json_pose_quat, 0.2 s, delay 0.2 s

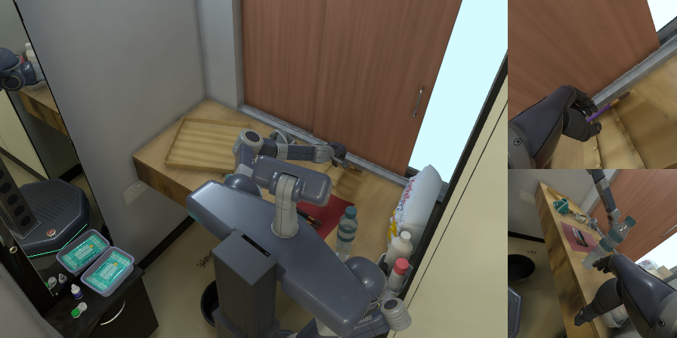R 248 -151 902, 18 25 -95, 54 78 31, 96, tips 15 -12 123, 21 106 124, 4 106 125, -13 107 122, -28 104 102. L 717 266 867, 28 3 -96, -96 -9 -28, 21, tips 15 -29 125, 21 -64 126, 4 -65 126, -13 -65 121, -27 -68 110. Base. Camera -515 -427 2235, 50 49 -72, 69 -73 -1
{"right": {"position": [0.248, -0.151, 0.902], "rotation": [0.047, 0.297, 0.942, 0.149], "gripper": 0.096, "thumb": [0.015, -0.012, 0.123], "index": [0.021, 0.106, 0.124], "middle": [0.004, 0.106, 0.125], "ring": [-0.013, 0.107, 0.122], "little": [-0.028, 0.104, 0.102]}, "left": {"position": [0.717, 0.266, 0.867], "rotation": [0.107, -0.732, 0.666, -0.095], "gripper": 0.021, "thumb": [0.015, -0.029, 0.125], "index": [0.021, -0.064, 0.126], "middle": [0.004, -0.065, 0.126], "ring": [-0.013, -0.065, 0.121], "little": [-0.027, -0.068, 0.110]}, "base": [0.000, 0.000, 0.000]}

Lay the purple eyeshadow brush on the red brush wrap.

{"right": {"rotation": [0.047, 0.297, 0.942, 0.150]}, "left": {"position": [0.759, 0.270, 0.849], "rotation": [0.119, -0.737, 0.656, -0.106]}}
